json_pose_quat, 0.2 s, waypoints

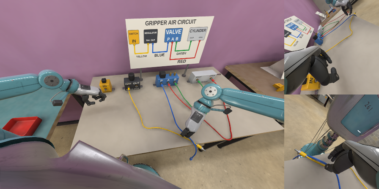R 368 -121 928, 0 0 -100, -93 38 0, 20, tips 15 29 125, 21 64 126, 4 65 126. L 330 371 979, -1 0 -100, -73 68 0, 9, tips 18 -30 106, 18 -65 107, 7 -43 74. Base. Head 21 49. Camera 126 28 1407, 62 24 -75, 36 -93 0
{"right": {"position": [0.368, -0.121, 0.928], "rotation": [0.000, 0.557, -0.830, 0.000], "gripper": 0.020, "thumb": [0.015, 0.029, 0.125], "index": [0.021, 0.064, 0.126], "middle": [0.004, 0.065, 0.126]}, "left": {"position": [0.330, 0.371, 0.979], "rotation": [0.003, 0.399, -0.917, -0.001], "gripper": 0.009, "thumb": [0.018, -0.030, 0.106], "index": [0.018, -0.065, 0.107], "middle": [0.007, -0.043, 0.074]}, "base": [0.000, 0.000, 0.000], "head": [0.366, 0.851]}

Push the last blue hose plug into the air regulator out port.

{"right": {"position": [0.367, -0.125, 0.911], "rotation": [0.001, 0.550, -0.835, 0.002], "thumb": [0.015, 0.029, 0.124]}, "left": {"position": [0.329, 0.372, 0.979], "gripper": 0.010, "thumb": [0.018, -0.029, 0.106], "middle": [0.007, -0.043, 0.073]}, "head": [0.363, 0.851]}
